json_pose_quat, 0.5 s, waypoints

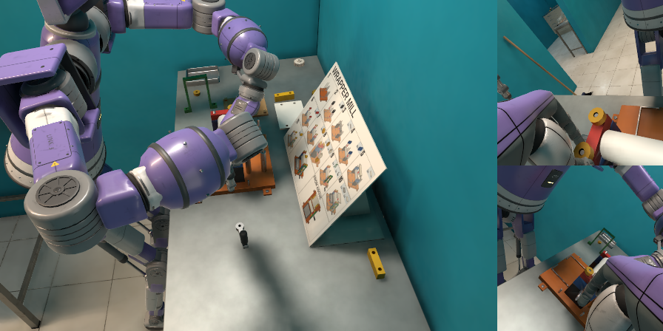R 366 -263 233, 0 0 -100, -27 96 0, 26, tips 15 19 124, 15 75 125, 7 43 74, -10 40 66. L 392 -77 156, -1 0 -100, 69 73 -1, 8, tips 16 -31 124, 15 -63 125, 7 -45 63, -10 -43 56. Base. Camera 408 -871 878, 1 70 -71, 99 -9 -7
{"right": {"position": [0.366, -0.263, 0.233], "rotation": [0.002, 0.135, -0.991, 0.000], "gripper": 0.026, "thumb": [0.015, 0.019, 0.124], "index": [0.015, 0.075, 0.125], "middle": [0.007, 0.043, 0.074], "ring": [-0.010, 0.040, 0.066]}, "left": {"position": [0.392, -0.077, 0.156], "rotation": [0.002, -0.369, -0.929, 0.003], "gripper": 0.008, "thumb": [0.016, -0.031, 0.124], "index": [0.015, -0.063, 0.125], "middle": [0.007, -0.045, 0.063], "ring": [-0.010, -0.043, 0.056]}, "base": [0.000, 0.000, 0.000]}

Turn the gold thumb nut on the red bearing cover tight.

{"right": {"position": [0.365, -0.262, 0.233], "thumb": [0.015, 0.018, 0.124], "index": [0.015, 0.074, 0.125], "ring": [-0.010, 0.041, 0.065]}, "left": {"position": [0.391, -0.077, 0.156], "rotation": [0.001, -0.540, -0.842, 0.002], "gripper": 0.000, "thumb": [0.020, -0.068, 0.105], "index": [0.023, -0.024, 0.103]}}
